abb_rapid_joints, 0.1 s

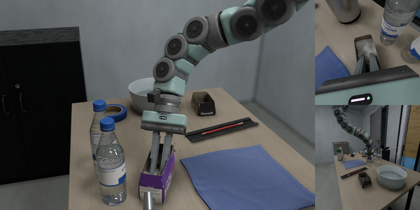R joints -50 2 2 16 40 -26 67, 177 327 814, -50 28 -82, 48 88 0, 14. Torso joints 584. Base. Camera -414 472 1284, 88 -22 -43, -24 -97 -1
MoveAbsJ [-50.1,1.8,2.3,15.6,39.6,-26.4,66.7], vmax, fine, tool0;
g_MoveTo 13.9;
Set_torso [584.1];
Set_base [0.0,0.0,0.0];

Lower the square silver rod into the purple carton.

MoveAbsJ [-49.8,1.6,2.5,16.1,39.5,-26.9,67.3], vmax, fine, tool0;
